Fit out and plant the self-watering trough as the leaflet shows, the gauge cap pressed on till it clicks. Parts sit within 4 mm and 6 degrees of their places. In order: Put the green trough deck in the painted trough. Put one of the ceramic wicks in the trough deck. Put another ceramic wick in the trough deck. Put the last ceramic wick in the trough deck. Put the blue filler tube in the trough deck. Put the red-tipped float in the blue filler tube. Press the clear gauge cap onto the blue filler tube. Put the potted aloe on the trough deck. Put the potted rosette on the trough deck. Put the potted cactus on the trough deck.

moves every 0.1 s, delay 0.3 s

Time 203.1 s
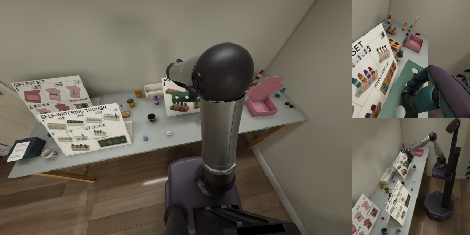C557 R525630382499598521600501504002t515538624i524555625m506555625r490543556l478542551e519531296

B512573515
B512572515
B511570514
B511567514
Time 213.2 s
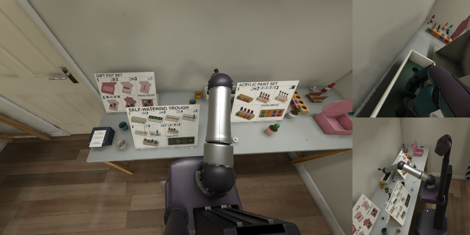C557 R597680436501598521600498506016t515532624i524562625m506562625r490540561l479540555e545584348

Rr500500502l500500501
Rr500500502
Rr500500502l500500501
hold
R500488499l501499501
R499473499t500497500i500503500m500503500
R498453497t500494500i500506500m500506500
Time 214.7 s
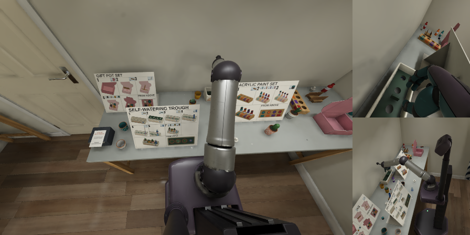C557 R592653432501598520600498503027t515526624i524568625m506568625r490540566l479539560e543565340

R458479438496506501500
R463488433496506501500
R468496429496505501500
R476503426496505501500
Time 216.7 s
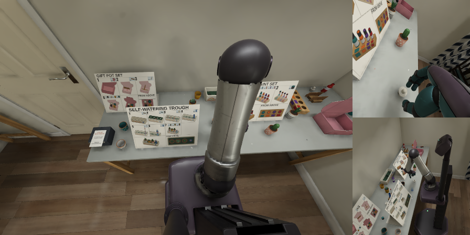C557 R594665338500600502597500474027t515526624i524568625m506569625r490540566l479539560e534536310

R506513495
hold
hold
hold
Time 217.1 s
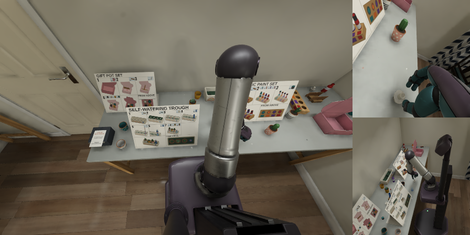C557 R601675332500600500596500472027t515526624i524568625m506569625r490540566l479539560e538544321

R500510499
R500520499
R500525499
R500522500
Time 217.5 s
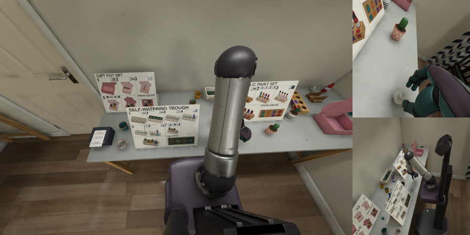C557 R601676332500600500596500472027t515526624i524568625m506569625r490540566l479539560e538545323

R500514499
hold
hold
Rt500504500i500496500m500495500
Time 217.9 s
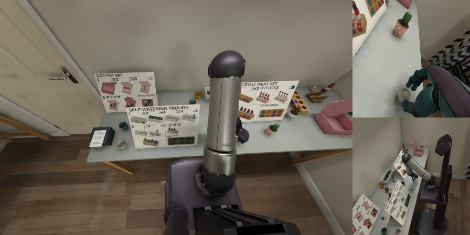C557 R601683332500600500596500472027t515526624i524568625m506569625r490540566l479539560e536551329

hold
Ri500496500m500495500
Rt500503500i500496500m500495500
Rt500503500i500496500m500495500
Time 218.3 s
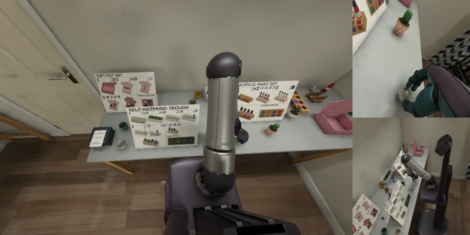C557 R601684331500600500596500472026t515527624i524567625m506567625r490540566l479539560e535553332

Ri500495500m500495500
Rt500503500i500495500m500495500
Rt499503500i500495500m500495500
Rt500499500i499499500m500499500
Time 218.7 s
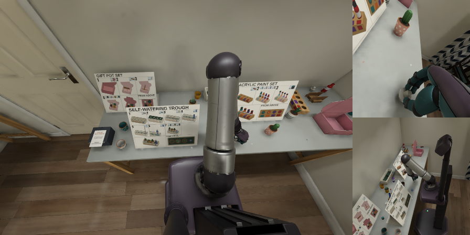C557 R601684331500600500596500472014t516532624i524561625m506559625r490540566l479539560e535553332

Rt500505499i499498499m500498499r500500499l500500499
Rt501511496i499496498m500496497r500500497l500500498
Rt501515496i499494498m499494497l501500497
R500499499t501513496r500500497
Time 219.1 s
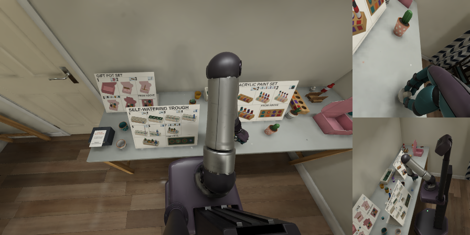C557 R601684331500600500596500472011t515531624i524558626m506556626r490540566l479539560e535553332

R500494499t501513496i498493497m499494497r500500497l501501497
R500488499i498492497m500493497r500500497
R500480499r500500497l500500498
R500477500r500500497l500500498
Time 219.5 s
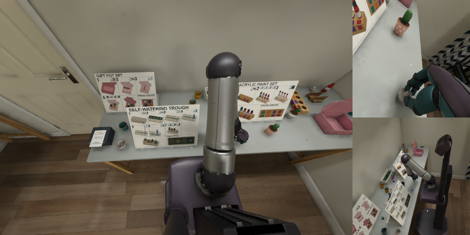C557 R601684331500600500596500472008t516534624i524558625m506556625r490540563l479539556e535553332

R501481499
Rr500501498l500501498
hold
hold
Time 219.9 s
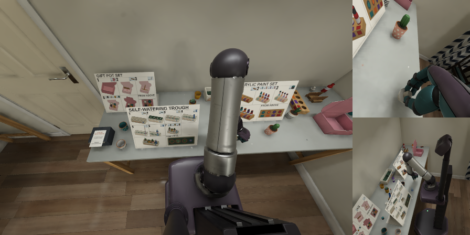C557 R601678332500600500596500472008t515534624i523558625m506556625r490540559l479540553e536549327

Rr499501499l500501499
hold
R499497500e501497496
R496485502r500501499e502486482
R491470506500498500500e501474466
R482456515500494500500e497466451
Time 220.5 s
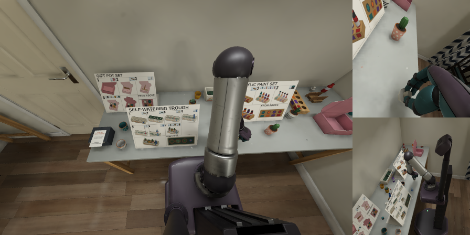C557 R601677331500600500596500472008t515534624i523558625m506556625r490541557l478541551e537546324

R472449524500490500500e493464443
R464448534500487500500e490469445
R460450540500486500500e490476452
R459454546500486500500e491484463
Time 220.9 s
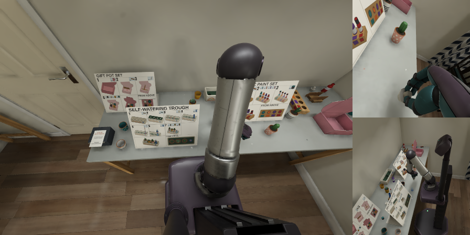C557 R599670333500600500596500473008t515534624i523558625m506556625r490542556l478542551e537540316

R459458550500487500500e493490474
R461461554500487500500
R463464557500487500500
R468466561500487500500
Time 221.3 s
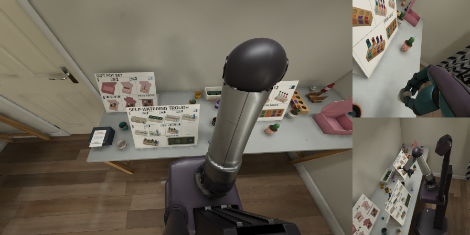C557 R588654345501600500599499487008t516534624i523557625m506556625r490542556l478542551e534531300

R473469565500487500500
R480472568500487500500
R488476571500486500500t500512496i499493498r500501499
R499480573500486500500
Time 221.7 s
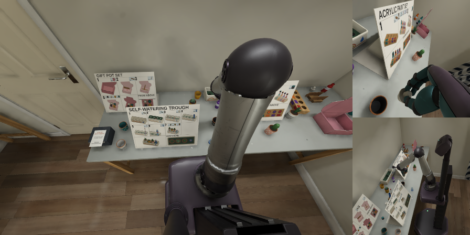C557 R576642363501600500600499501008t516534624i523557625m506556625r490542556l478542551e532530297

R508485574501486500500
R518491573501486500500
R527497570501486500500
R535505567501486500500e526531543
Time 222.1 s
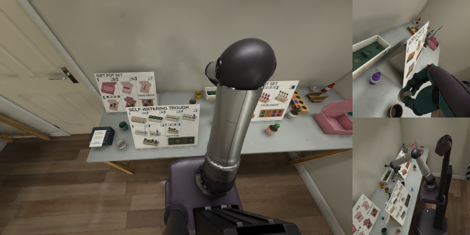C557 R571635382501600499599499514008t515534624i524557625m506556625r490543556l478542551e532534305

R541512563501486500500
R547520558501486500500
R549527553501486500500
R549537547501486500500
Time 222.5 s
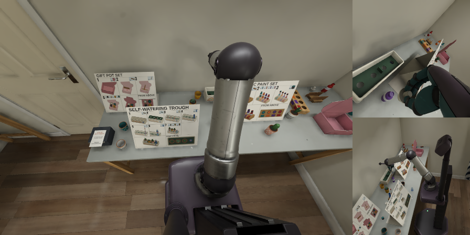C557 R577632407501600499595499530008t515534624i524557625m506556625r490543556l478542551e536541318

R547545541501487500500
R542555534501488500500
R535561527501490500500
R525563518
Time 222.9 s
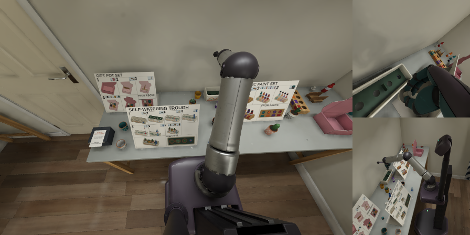C557 R591640425501600499590500545007t515534624i524557625m506556625r490543556l478542551e547554331

R516560511
R509550505
R504539501
R502524499501499499500
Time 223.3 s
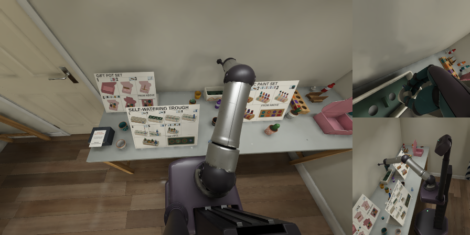C557 R603657435501600499584500554008t515534624i524557625m506556625r490543556l478542551e556570340

R500512499
hold
R500501499501500500500
hold
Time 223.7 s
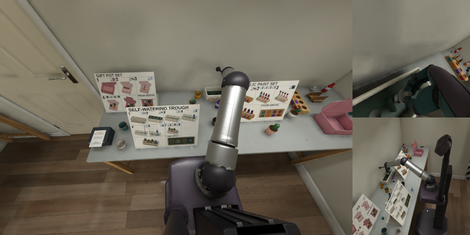C557 R605671436501600499583500555008t515534624i524557625m506556625r490543556l478542551e558579344

R500499499
hold
R500500498
R500503498501500500500
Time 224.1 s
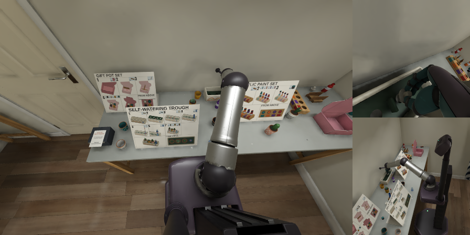C557 R605673436501600500583499556008t515534624i524557625m506556625r490543556l478542551e557579344

R501505498
R500507498
R500507499
R500507499
R500506499
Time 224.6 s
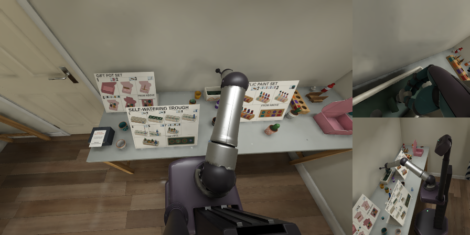C557 R605673436501600501583498556008t515534624i524557625m506556625r490543556l478542551e557579344

R500507499e503506502
R500507499e503506502
R500507499e503506502
R500507499e500507503
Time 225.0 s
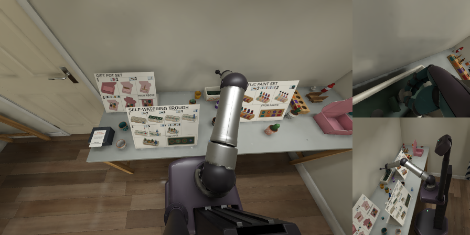C557 R605676436501600501583498556008t515534624i524557625m506556625r490543556l478542551e557581345

R500507499e501507502
R500507499
hold
hold
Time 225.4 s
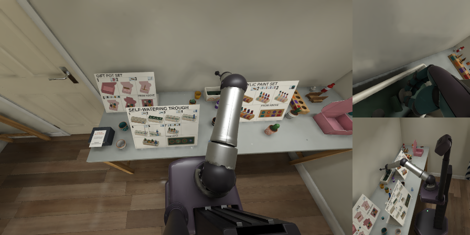C557 R605678436501600501583498556008t515534624i524557625m506556625r490543556l478542551e558582345

hold
Rm500494497
Rt500505499i499497499m500497499
Rt500499500i500501500m500501500
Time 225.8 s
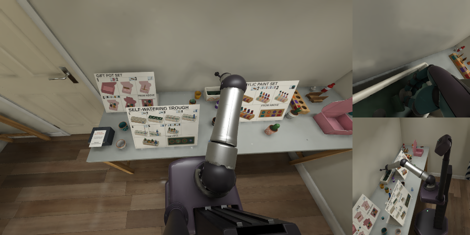C557 R605680436501600501583498556008t515534624i524557625m506556625r490543556l478542551e558583346

Rt500498500i500502500m500502500
Rt500496500i500504500m500504500
Rt500495500i500507500m500508500r500498502l500499501
Rr500499504l500499503
Rt500499500i500503500m500504500r500497505l501497504
Rr500499506l501499505
hold
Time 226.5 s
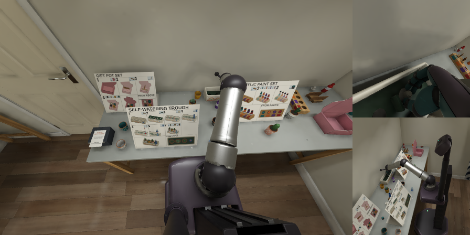C557 R605680436501600501583498556015t515530624i524561626m506560625r490543556l478541551e558584346

Rr500501503l500500502
Rr500500502l500500502
Rr500500502
Rl500500502
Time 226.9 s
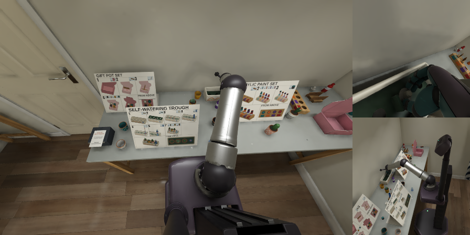C557 R605680436501600501583498556022t515528624i524565626m506565625r490540563l479539557e558584346

Rr500500501
hold
R499491499
R499477499t500499500i500501500m500502500
R500460495500499499500t500497500i500503500m500503500
R502446490501496499500
R503438484501494499500
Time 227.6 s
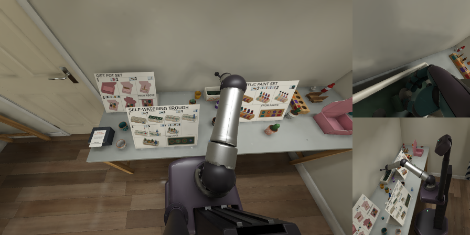C557 R605680436501600501583498556022t515528624i524565626m506565625r490540566l478539560e558583346

R504434480501493499500
R505433476501493499500
R506433474501493498500
R505438474501492498500e508456462
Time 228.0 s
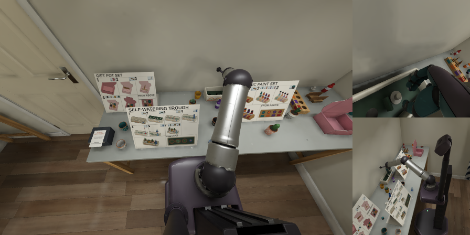C557 R606666434502600502581497558027t515526624i524568626m506568625r490540566l478539560e558573341

R505445476501492498500
R504460481501493499500
R503476488
hold
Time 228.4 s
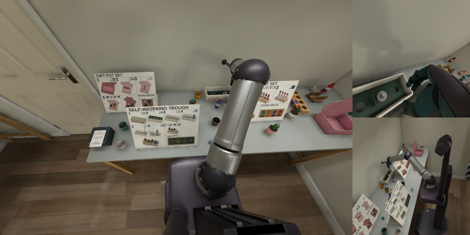C557 R608646427504600503577495564028t515525624i524568626m506568625r490540566l478539560e559557330

hold
hold
hold
hold
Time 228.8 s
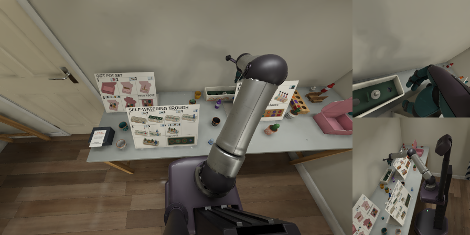C557 R609636423505600505572493569028t515525624i524568626m506568625r490540566l478539560e561550323

hold
hold
R499498499
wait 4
B500498500
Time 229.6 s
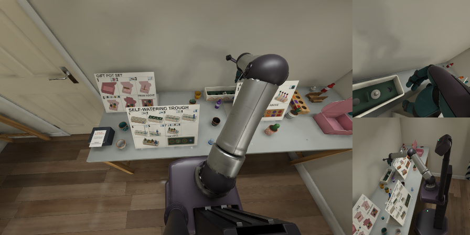C557 R609636423504600505572494569028t515525624i524568626m506568625r490540566l478539560e561550323

B500494500
B500489500
B500482500
B500476500
B500470500
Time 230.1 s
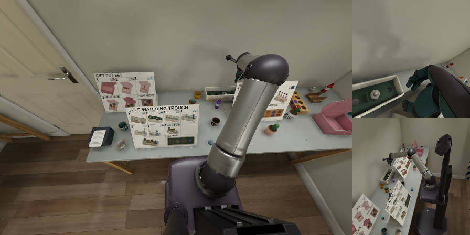C557 R609636423505600505572494569028t515525624i524568626m506568625r490540566l478539560e561550323

B500465500
B500460500
B500455500
B500450500
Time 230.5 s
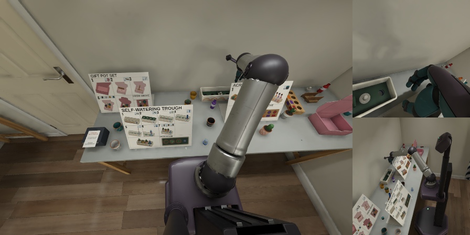C557 R609636423505600505572494569028t515525624i524568626m506568625r490540566l478539560e559550322

B500445500
B500441500
B500437500
B500434500
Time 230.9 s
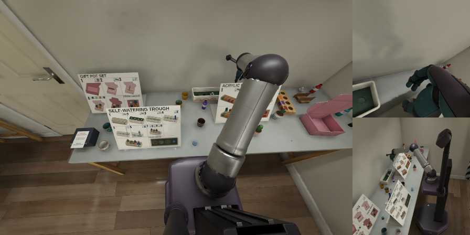C557 R609636423505600505572494569028t515525624i524568626m506568625r490540566l478539560e558550322

B500431500
B500429500
B500426500
B500425500
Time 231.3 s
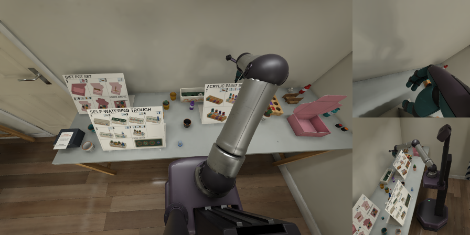C557 R609636423505600505572494569028t515525624i524568626m506568625r490540566l478539560e558550322

B500423500
B500423500
B501422500
B501422500
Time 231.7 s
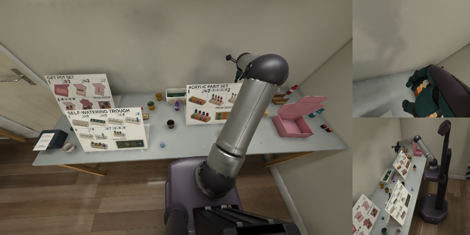C557 R609636423504600505572494569028t515525624i524568626m506568625r490540566l478539560e557550322

B500423500
B500424500
B500426500
B500428500
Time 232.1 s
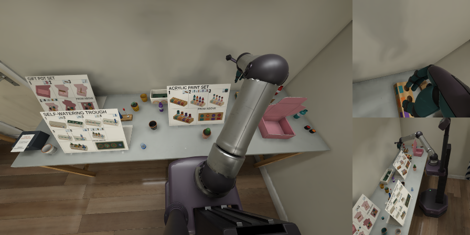C557 R609636423504600504572494569028t515525624i524568626m506568625r490540566l478539560e557550322

B500430500
B500433500
B500436501
B500440500
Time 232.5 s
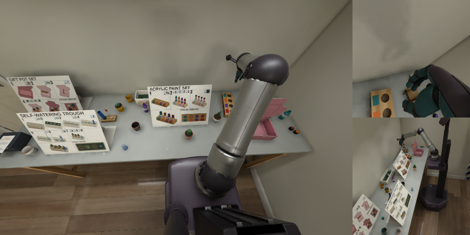C557 R608636423504600504572494569028t515525624i524568626m506568625r490540566l478539560e557550322

R499499498 B500444500
B500449500
B500453500
B500458500
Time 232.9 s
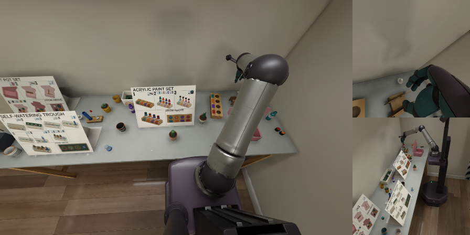C557 R608636423504600505572494569028t515525624i524568626m506568625r490540566l478539560e561550323

B500463500
B500469500
B500475500
B500481500
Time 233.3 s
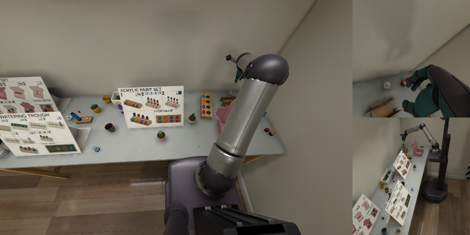C557 R608636423504600505572494569028t515525624i524568626m506568625r490540566l478539560e559550322

B501486500
B501492500
hold
hold
